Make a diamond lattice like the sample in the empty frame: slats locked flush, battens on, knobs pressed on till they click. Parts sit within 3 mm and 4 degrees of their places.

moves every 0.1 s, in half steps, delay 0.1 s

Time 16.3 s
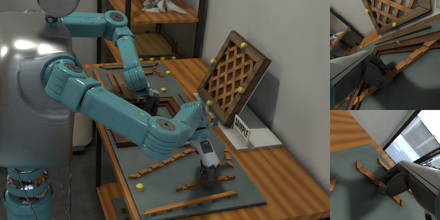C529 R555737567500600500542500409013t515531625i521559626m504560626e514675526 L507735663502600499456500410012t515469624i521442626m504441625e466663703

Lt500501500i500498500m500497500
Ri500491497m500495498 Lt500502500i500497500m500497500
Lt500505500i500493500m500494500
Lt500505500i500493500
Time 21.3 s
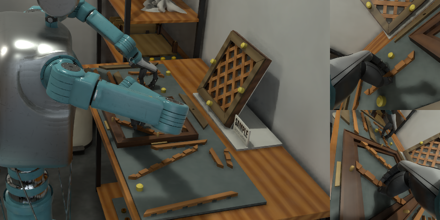C529 R495735642500600500546500589011t515533624i521558626m505559626e520675557 L502737728500600500410500456014t515469625i521441626m504440625e418655740

R499502497t500503499i500498499m500499499 Lt500495499i500503499m500501499
Rt500499500i500501500m500501500 Lt501488497i499507498m500501499
Rt500499500i500501500m500501500 Lt501484496i499509497m500502498
Rt500498500i500502500m500502500 Li499510497m500504498
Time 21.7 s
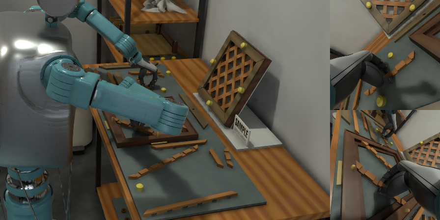C529 R495735641500600500546500589013t515532624i521560626m505560625e520675556 L502737728500600500410500456012t515469625i521442626m504441626e418655740

R500500500t500498500i500502500m500503500
Rt500494500i500507500m500506500
Rt500496500
Rt500498500i500504500
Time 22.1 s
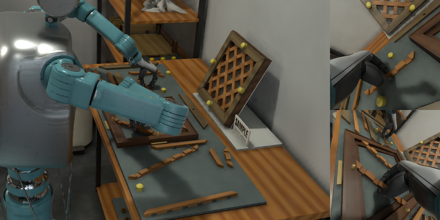C529 R495736641500600500546500589024t515526624i521566626m505566626e520675556 L502737728500600500410500456011t515468624i521442626m504441625e418655740

hold
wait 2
R500478500 L500480500
R503458499 L500456500
R509446495500504500500 L502444496500504500500e490468502
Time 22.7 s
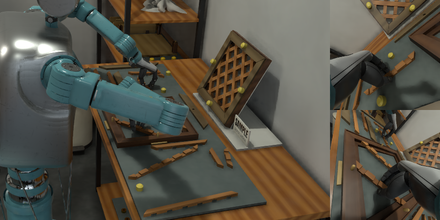C529 R495734641500600500546500589025t515526624i521567626m505567626e520674556 L502736728500600500410500456011t515468624i521442626m504441625e418655740

R523448489500510500500 L503446490500512500500
R557464474500522500500e504468464 L506458474499534502500
R590484461500532500500e497474445 L507472457499554502500
R606496451500538500500 L508486451500564500500e496502500
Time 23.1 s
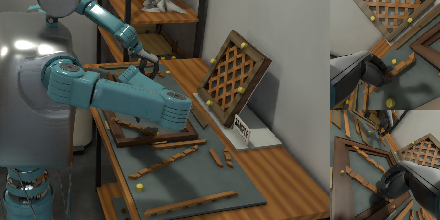C529 R501724639500600500553500585025t515526624i521567626m505567626e522668552 L502725726500600500406500467011t515468624i521442626m504441625e415649741

R608500450500540500500 L509498449500566500500e504508500
R609500453498540499500 L508502451500566500500e517500497
R610500451498540499500 L509500449500568500500e525496494
R610498451500540500500 L509500449500568500500e528506493
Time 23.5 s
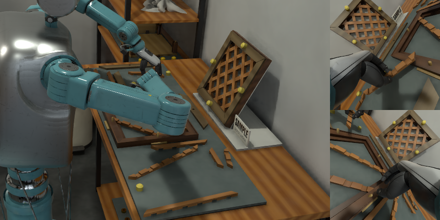C529 R527723627500600500578500563025t515526624i521567626m505567626e520665538 L504723714500600500402500520011t515468624i521442626m504441625e418648740

R608500452501540498500 L507500448500566500500e533518491
R608502452501540498500 L507500448500566500500e536528491
R608500450500540500500 L509500449498568499500e542530487
R608500450498540499500 L509500449498568499500e546526482
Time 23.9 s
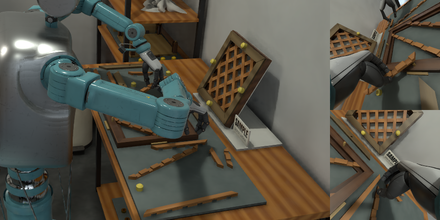C529 R547723618500600500591500541025t515526624i521567626m505567626e519664535 L506723704500600501419500559011t515468624i521442626m504441625e423651739

R606500451498540499500 L509500449500568500500
R597510456501536498500 L507500448500566500500
R583520462501530498500 L507502448500566500500
R551526478499518497500 L509500449500566500500
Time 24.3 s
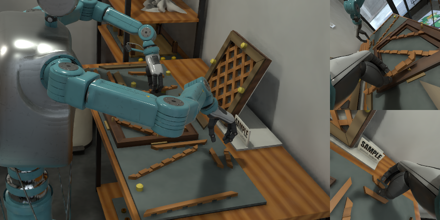C529 R570724608499600500599501513025t515526624i521567626m505567626e519664536 L508723693500600500457500590011t515468624i521442626m504441625e434657734

R518528495 L509500449500566500500e569508453
R500522500500502500500 L509500449502566501500
R500512500 L508500451502566501500
L507504454500560500500
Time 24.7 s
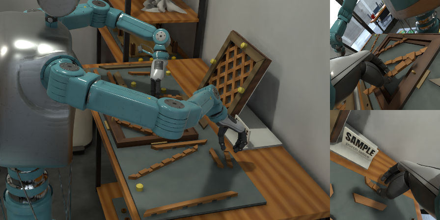C529 R576729605500600500600500505025t515526624i521567626m505567626e520667539 L510723682500600500505500600011t515468624i521442626m504441625e448659725

L508508461500550500500
R497500501 L504520473500536500500
L503530484500522500500
L501528494e510508483
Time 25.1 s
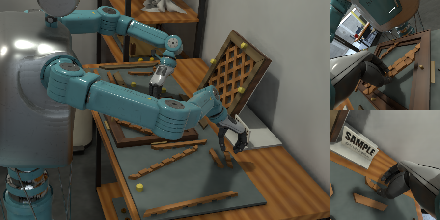C529 R576730605500600500600500505025t515526624i521567626m505567626e520667539 L511725674500600500541501591011t515468624i521442626m504441625e459663713

L501520498503502499500
L500510500
L500506500
hold
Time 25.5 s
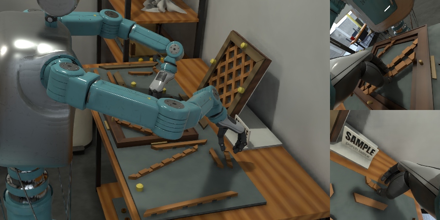C529 R576730605500600500600500505025t515526624i521567626m505567626e520667539 L511730673500600500545500589011t515468624i521442626m504441625e460664711

hold
hold
R500514500 L500506500501498503500
R500530500 L502512501502494505500
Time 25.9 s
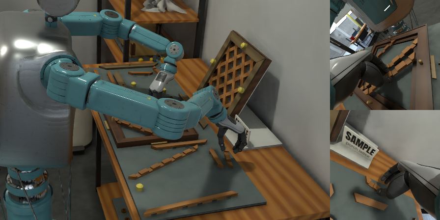C529 R576730605500600500600500505025t515526624i521567626m505567626e520667539 L511730673500600501545499589011t515468624i521442626m504441625e460664711

R500534500 L502516501502496505500
R500526500t500504500i500496500m499496500 L500518500
R500518500t500506500i500493500m499494500 L498516499
R500510500t500506500m500494500 L500512500
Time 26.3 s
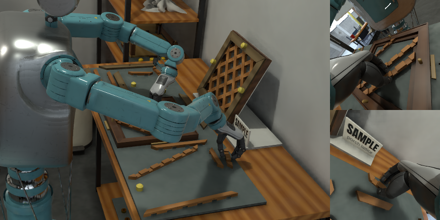C529 R576736605499600500600501505022t515528624i521565626m504565626e519670540 L511734673497600501543500590011t515468624i521442626m504441625e461666709

Rt500505500i500493500m500494500 L503508504
Rt500504500i500493500m500494500 L504504506
Rt500502499i499497499m500499499 L504502506i500511496
Rt501508497i499495497m500498498 Lt501490497i500508497m501503499
